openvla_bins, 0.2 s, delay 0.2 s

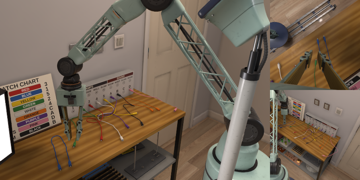R -291 213 1229, -3 94 33, -100 -2 -4, 25. Camera 849, 4 -90 -43

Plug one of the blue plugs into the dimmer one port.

126 135 113 129 118 124 37
